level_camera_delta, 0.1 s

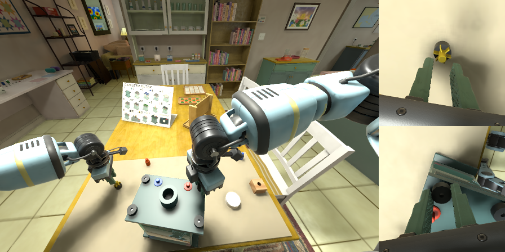R 37 388 190, -1 100 0, 43 0 -90, 25. L -338 527 291, 0 100 0, 34 0 -94, 24. Base. Camera 614, 0 62 78, 100 0 0

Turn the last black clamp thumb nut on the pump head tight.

R502500499500553499495 L500499500500500500500 B500500500
